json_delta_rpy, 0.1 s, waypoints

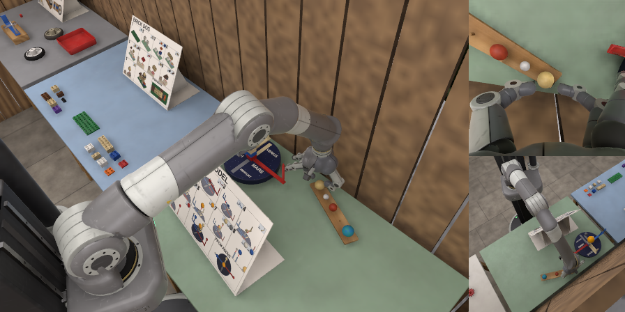R 718 242 809, 7 5 -100, -51 86 1, 37, tips 0 -32 158, 30 125 157, 0 29 160, -30 125 157. Base. Camera 267 -456 1881, 15 65 -75, 94 -32 -9

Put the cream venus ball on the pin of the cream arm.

{"arm": {"position": {"x": 0.7, "y": 0.4, "z": -18.7}, "rotation": {"roll": 0.0, "pitch": -0.2, "yaw": 0.0}, "grip": 0.24, "thumb": {"thumb_x": 0.0, "thumb_y": 0.1, "thumb_z": 0.1}, "index": {"index_x": 0.0, "index_y": -0.8, "index_z": 0.9}, "middle": {"middle_x": 0.0, "middle_y": 0.1, "middle_z": -0.1}, "ring": {"ring_x": 0.0, "ring_y": 0.1, "ring_z": 0.2}}, "base": {"forward": 0.1, "left": 0.0, "turn_left": 0.0}}
